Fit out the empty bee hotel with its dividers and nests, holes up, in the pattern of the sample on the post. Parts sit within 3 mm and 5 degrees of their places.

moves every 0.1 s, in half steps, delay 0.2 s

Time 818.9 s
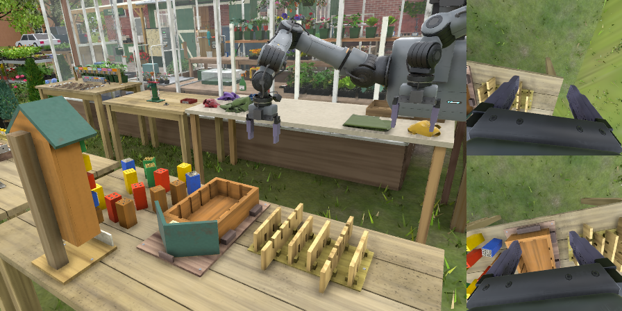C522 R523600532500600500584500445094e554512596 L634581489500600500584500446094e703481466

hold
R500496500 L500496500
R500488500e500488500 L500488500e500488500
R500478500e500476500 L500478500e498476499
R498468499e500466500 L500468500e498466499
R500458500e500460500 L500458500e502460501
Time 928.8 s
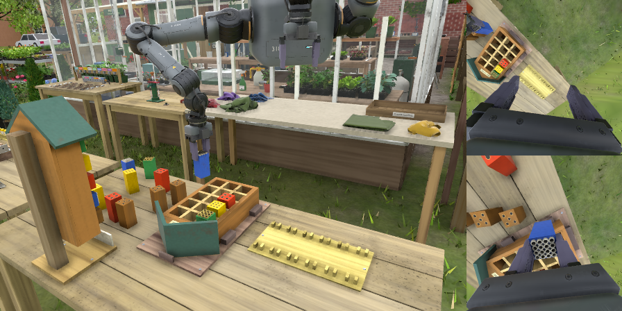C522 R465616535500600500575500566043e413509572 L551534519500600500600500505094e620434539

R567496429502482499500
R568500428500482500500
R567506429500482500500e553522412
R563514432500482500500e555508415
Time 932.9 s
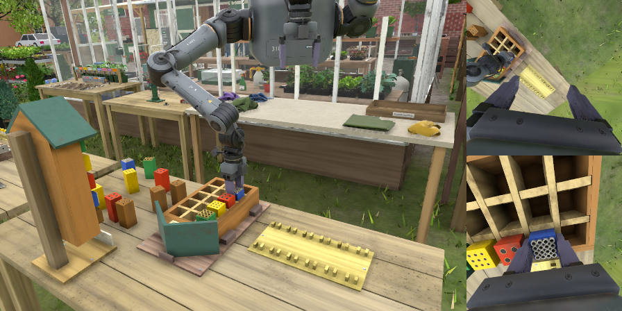C522 R495640502501600500555500584047e438532532 L551534519500600500600500505094e620434538

R487432506
R455452520500504500500
R427478537501508502500
R411494545501510502500
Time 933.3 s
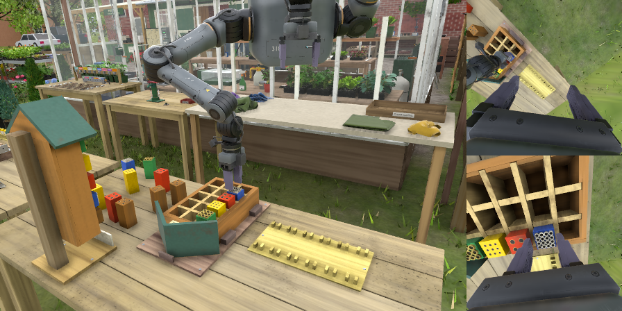C522 R492629503501600499555500584047e435528534 L551534519500600500600500505094e620434538

R405502544500510500500
R403504549500510500500
R405504547500510500500
R405508547500510500500
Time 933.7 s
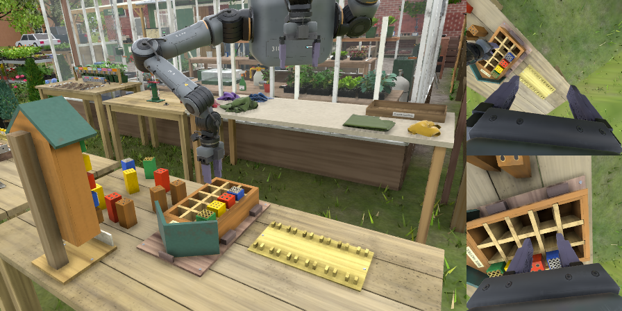C522 R472628513500600499561500579047e422521549 L551534519500600500600500504094e620434538

R406510546500510500500
R408510545500510500500
R417510540500508500500
R437512530501506502500
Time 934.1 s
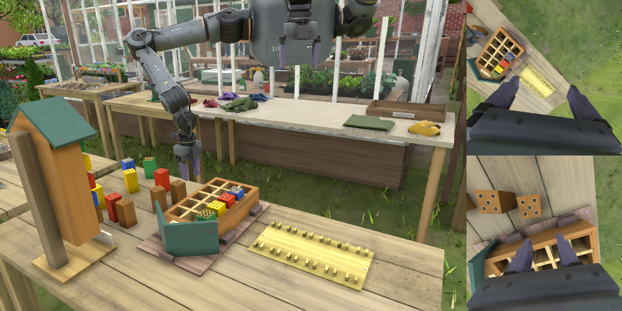C522 R451630524500600500567500574047e414514566 L551534519500600500600500505094e620434538

R461512518
R483506508
hold
hold
